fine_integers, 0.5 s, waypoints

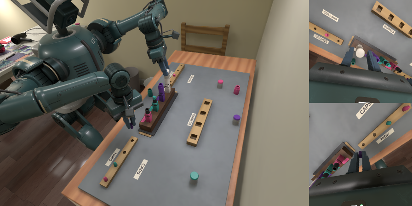R 438 -188 120, -1 -1 -100, -49 -87 1, 10. L 459 101 173, 24 8 -97, 29 -96 0, 38. Base. Camera 752 -512 604, -39 63 -67, 89 43 -11
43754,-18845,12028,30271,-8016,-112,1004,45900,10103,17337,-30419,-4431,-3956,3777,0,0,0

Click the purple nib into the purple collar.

44823,-8343,16777,31137,-3548,-127,0,45088,14776,19337,-30908,-3101,-2742,2840,-11,5,-1
